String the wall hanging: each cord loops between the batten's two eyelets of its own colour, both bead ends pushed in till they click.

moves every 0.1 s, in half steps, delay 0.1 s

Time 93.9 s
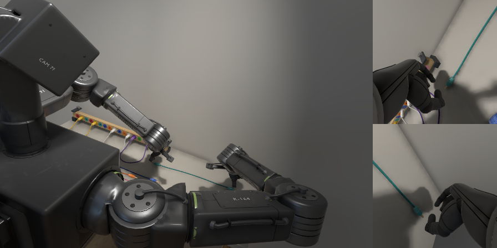C530 R572653414530595488537500593010t514523590i514556592m505537563r492534555l482533550e568587328 L492652437470595513461500408010t515476591i515444592m506463562r492466555l482467550e428578424

R486548503499504498500t500502500i500497500 L517550505500490500500t500497500i500503500
R490540501t500504500i500495500 L510542503t500495500i501505500
R494530500 L502532499
R495518498t500503500i500495500 L499518498i501505500
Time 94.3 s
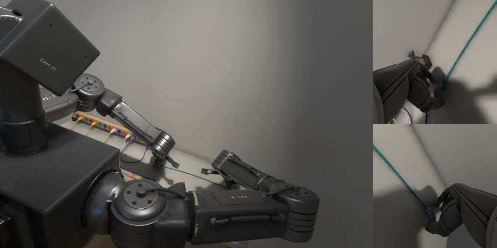C530 R570661415530594487539500592008t514525591i515553592m505537563r492534555l482533550e567590331 L496661438469594511467500406006t515474591i515447592m506463562r492466555l482467550e433585422

R497508499t500502500i500495500 Li500505500
Rt500502500i500495500 Lt500503500
Rt500498500i500499500 Lt500501499i500501499
Rt501501499i501498499m500500499r500500499 Lt501497498i501503498m500500498r500500498l500500498
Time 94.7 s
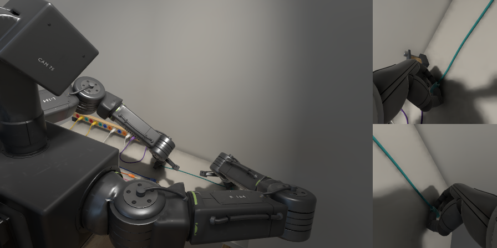C530 R570662415531594487539500592003t514527591i515549592m505537563r492534555l482533550e567591332 L496662438469595511467500406002t514472590i515451591m506463562r492466555l482467550e434586421

Rt501504497i501496497m500500497r500500497l500500498 Lt501493497i501505498m500500497l501500498
Rt501506497i501494497 L497502499t501494498r500500498
R497498497m500500497l501500498 L497500499t501494498i501506498m500500497r500500498l501499498
R496486495t501506498i501494498m500500497r500500498l501501498 L497488497r499500498
